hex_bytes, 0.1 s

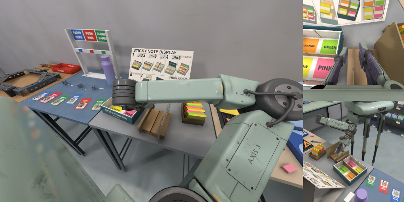R -9 340 391, 26 71 66, 93 0 -37, 30. Base. Camera 444, 0 64 77, 100 0 0

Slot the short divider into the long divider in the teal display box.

7EF80381480680780AD55800800800
